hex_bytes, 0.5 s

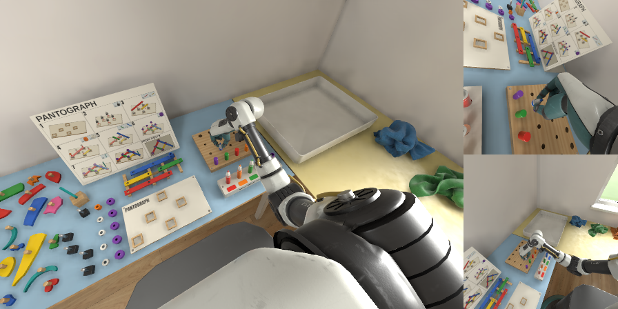R -40 594 464, 0 100 1, -99 0 17, 0, tips 15 35 124, 16 57 126, 7 44 68, -10 40 60, -21 40 54. Base. Head -29 54. Camera 702, 1 82 57, 100 -1 0

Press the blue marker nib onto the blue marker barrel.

9082BB6BF80580739DFFF8008008008008008008018027D180180D7ED7F180E7D6800800800800800
